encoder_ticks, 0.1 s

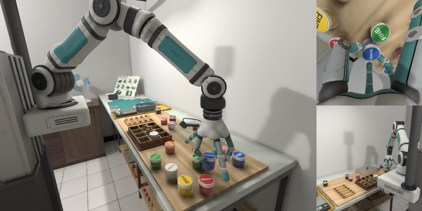R joints 42 47 86 1 46 -32, 520 -414 944, 3 -1 -100, 98 -19 4, 49, tips 0 -32 145, 113 -37 129, 17 23 149, -21 30 147, -112 -37 130. Torso joints 760. Base. Camera 138 -745 1264, 45 85 -25, 88 -48 -4
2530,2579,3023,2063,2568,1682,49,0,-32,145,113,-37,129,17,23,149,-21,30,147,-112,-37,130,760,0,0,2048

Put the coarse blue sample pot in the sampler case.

2527,2536,3033,2063,2602,1657,34,0,-24,142,113,-37,129,12,10,144,-21,30,147,-112,-37,130,760,0,0,2048
